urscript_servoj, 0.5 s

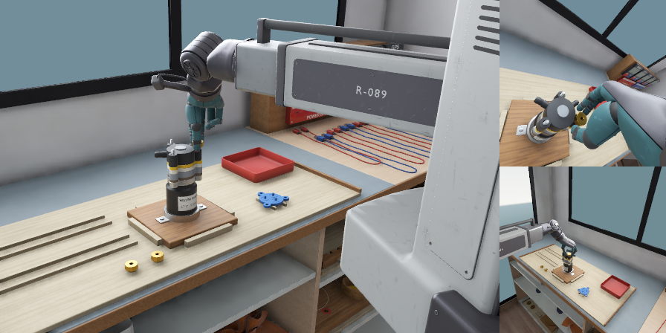R joints -33 89 69 -29 -65 54, 619 291 198, -1 0 -100, 97 -24 -1, 28, tips 15 26 122, 23 69 123, 7 69 123, -8 32 77, -18 32 69. Torso joints 710. Base. Camera -399 533 572, 87 -31 -38, -32 -95 3
servoj([-0.5796, 1.5525, 0.069, -0.4997, -1.1361, 0.9416])
rq_move(178)
set_thumb([0.015, 0.026, 0.122])
set_index([0.023, 0.069, 0.123])
set_middle([0.007, 0.069, 0.123])
set_ring([-0.008, 0.032, 0.077])
set_little([-0.018, 0.032, 0.069])
set_torso([0.710])
set_base([0.000, 0.000, 0.0000])

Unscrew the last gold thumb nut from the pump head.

servoj([-0.6326, 1.5576, 0.194, -0.5823, -1.8594, 1.9965])
rq_move(177)
set_ring([-0.009, 0.032, 0.077])
set_little([-0.018, 0.032, 0.071])
set_base([0.000, 0.000, -0.0001])
